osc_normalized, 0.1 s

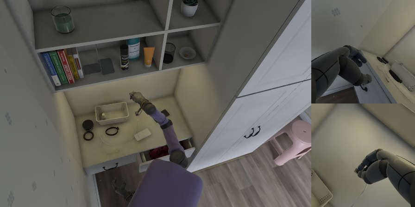R 545 -482 424, 52 -29 -81, 70 -40 59, 0, tips 18 36 104, 26 50 106, 7 50 106. L 400 -27 63, 54 -82 -21, -84 -55 0, 36, tips 17 -15 106, 26 -66 107, 7 -66 107. Camera 118 291 1688, 18 -53 -83, -89 -44 9

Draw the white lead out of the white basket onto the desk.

[0.002, -0.084, -0.114, 0.019, 0.029, -0.042, 1.00, 0.000, 0.000, 0.000, 0.000, 0.000, 0.000, 0.000, 0.000, 0.000, 0.000, 0.000, 0.000, 0.000, 0.000, 0.000, 0.14, 0.000, 0.000, 0.000, 0.000, 0.000, 0.000, 0.000, 0.000, 0.000]
